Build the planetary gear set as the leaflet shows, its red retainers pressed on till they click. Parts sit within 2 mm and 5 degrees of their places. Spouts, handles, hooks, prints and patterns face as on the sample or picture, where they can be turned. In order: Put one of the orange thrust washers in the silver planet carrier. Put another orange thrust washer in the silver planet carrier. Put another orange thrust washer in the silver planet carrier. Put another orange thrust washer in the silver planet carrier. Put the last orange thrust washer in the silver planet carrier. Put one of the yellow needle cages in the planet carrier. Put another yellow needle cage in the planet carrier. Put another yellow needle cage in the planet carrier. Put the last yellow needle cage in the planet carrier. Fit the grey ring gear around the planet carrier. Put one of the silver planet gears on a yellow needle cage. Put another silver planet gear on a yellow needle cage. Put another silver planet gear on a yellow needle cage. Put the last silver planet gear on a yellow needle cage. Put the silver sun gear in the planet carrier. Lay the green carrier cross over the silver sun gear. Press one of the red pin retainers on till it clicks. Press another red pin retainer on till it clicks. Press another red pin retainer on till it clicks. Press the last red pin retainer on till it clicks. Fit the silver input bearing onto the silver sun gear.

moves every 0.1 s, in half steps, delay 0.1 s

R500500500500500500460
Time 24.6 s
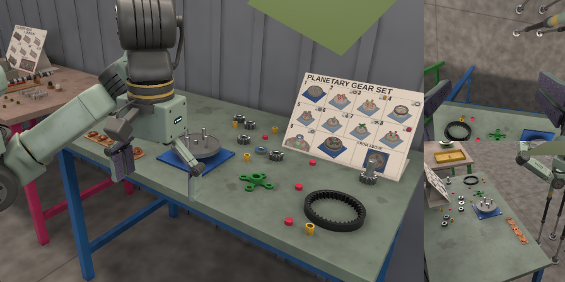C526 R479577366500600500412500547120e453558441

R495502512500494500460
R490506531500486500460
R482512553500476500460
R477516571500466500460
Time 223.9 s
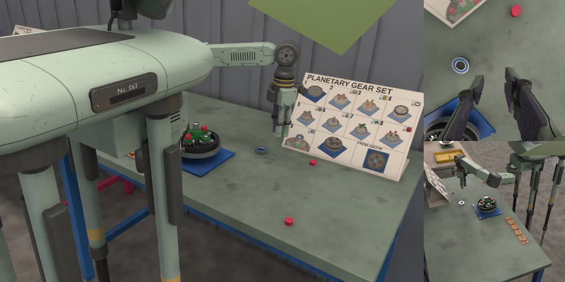C526 R557619514498600500534501406033e470569530

R599544499
R594548500501496498500
R581550500501496498500
R554548501
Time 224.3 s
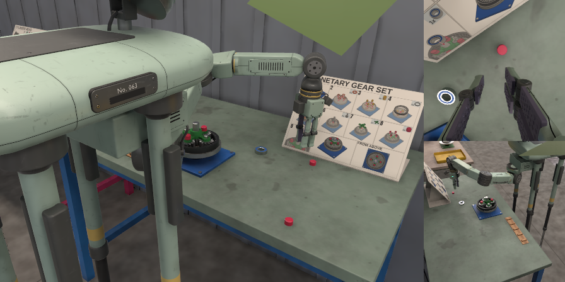C526 R578628513498600500537500407033e491574528

R529544503501498498500
R510528503
R503514503
hold
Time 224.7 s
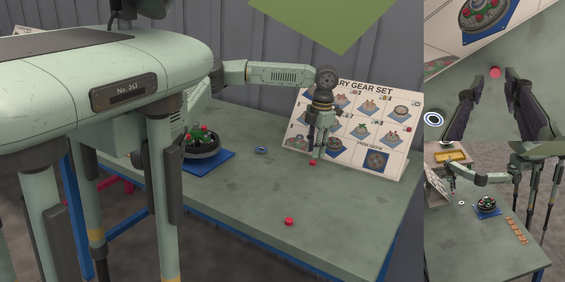C526 R586636513498600500539501408033e498578527

hold
R500500500
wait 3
R500502500
R500504500
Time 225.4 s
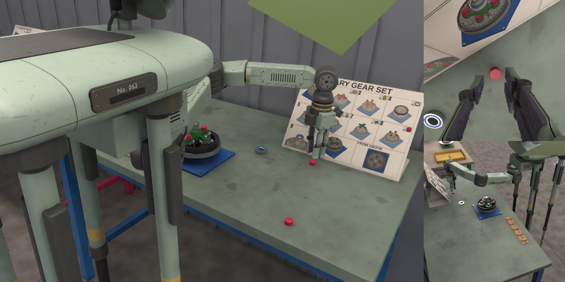C526 R586637513499600500539501408033e498578527

hold
hold
hold
R500516500500500497500
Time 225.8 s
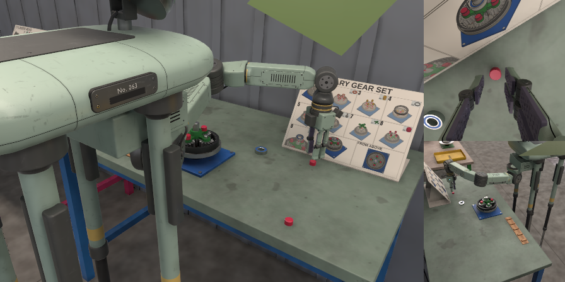C526 R586637513499600500539501408033e498578527

R501534498
R500540497
R498534499
R500518500
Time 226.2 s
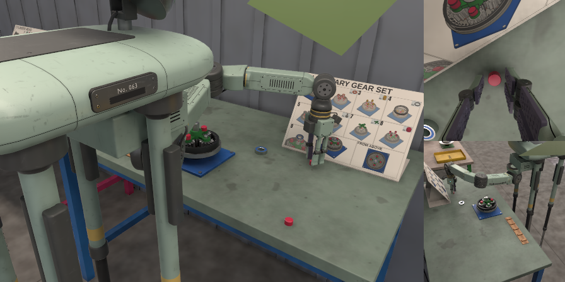C526 R586643513500600500539500408033e497581528

R500506500
R500500500
R500500500500500500476
hold
hold
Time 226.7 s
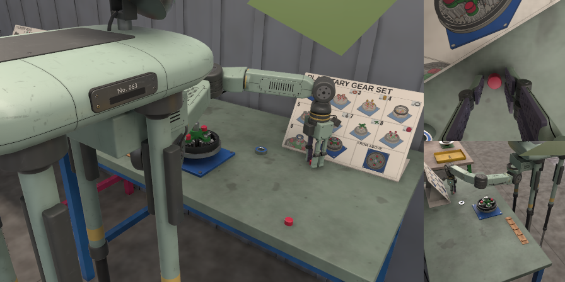C526 R586645513500600500539500408033e497582529

hold
hold
hold
hold
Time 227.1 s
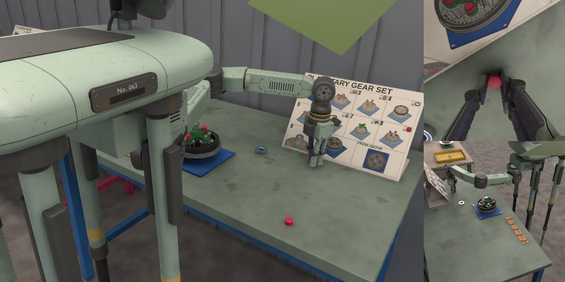C526 R586645513500600500539500408020e497582529

hold
hold
hold
R497480500500502500500
R492458501500504500500
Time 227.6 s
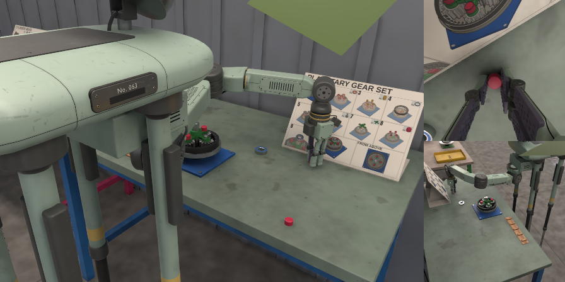C526 R586645513500600500539500408020e497582529

R465442502500508500500
R435442503500512500500
R410448506500516500500
R398460507499516502500
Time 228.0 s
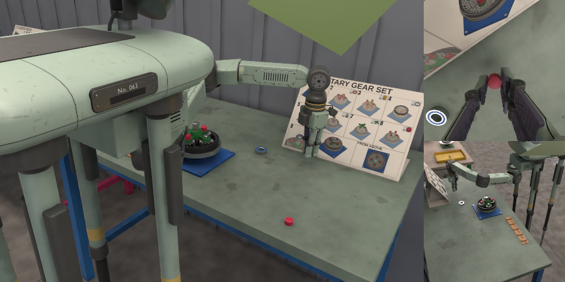C526 R579635513501600501533500406020e490576529

R396468507499516502500
R391472506499518502500
R390472505499518502500
R391472506499518504500e400504495
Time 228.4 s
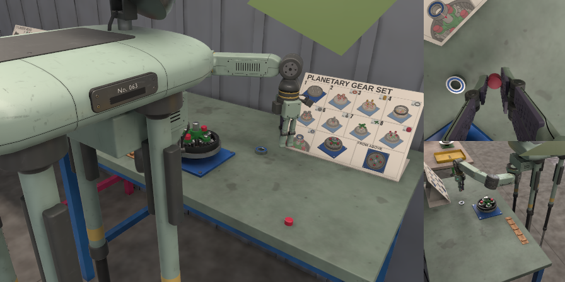C526 R558627515501600501521500402020e468573531

R391472506499518504500
R391474506499518502500
R391474506499516502500
R391474506499516502500
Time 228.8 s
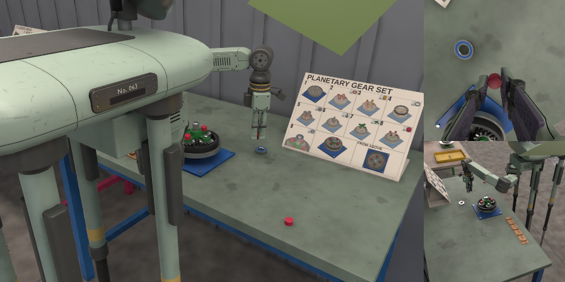C526 R535621516501600501508500400020e446574529

R391474506499518502500e397502458
R391476506499518502500e395494444
R396482507499516502500e402500442
R401492506499516502500e407496433
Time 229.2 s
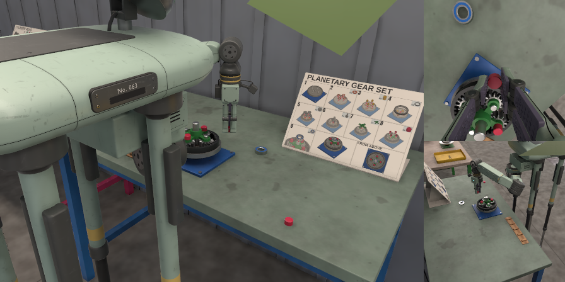C526 R512615517501600500496500400020e424575520

R429510504499512502500e434500448
R457522501
R483524502
R496516502
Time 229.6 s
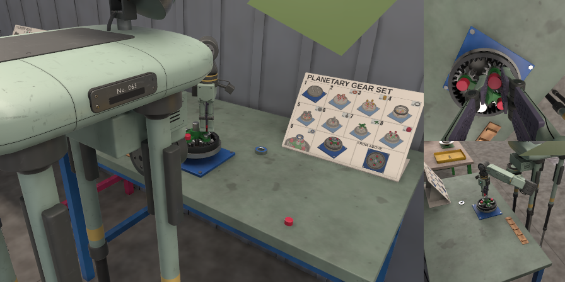C526 R496617517501600500488500401020e409576510

R500508500
hold
hold
hold
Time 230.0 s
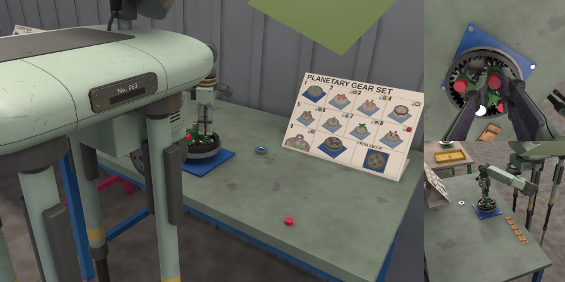C526 R496619518500600500488500401020e408578510

R500504500
R500506500
R500508500
R500510500
R500510500
